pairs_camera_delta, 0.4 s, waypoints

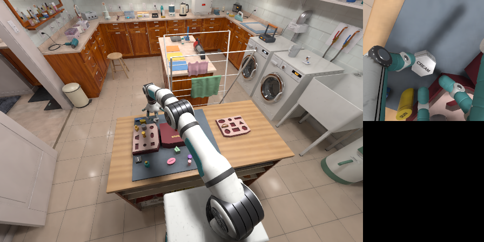R -198 -31 1048, 0 66 75, -21 74 -64, 48, tips 0 -32 146, 113 -37 129, 19 26 146, -19 26 147, -111 -36 131. Base. Camera 839, 0 -65 -76

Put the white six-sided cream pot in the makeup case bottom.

position x=-1 y=+19 z=+22 rotation rx=+0.1 ry=+0.0 rz=+0.1 grip=-4 thumb thumb_x=+0 thumb_y=+3 thumb_z=+0 index index_x=-1 index_y=+0 index_z=+0 middle middle_x=-2 middle_y=-3 middle_z=+0 ring ring_x=+2 ring_y=-2 ring_z=+0 little little_x=-1 little_y=-1 little_z=-1 | base forward=+0 left=+0 turn_left=+0.0
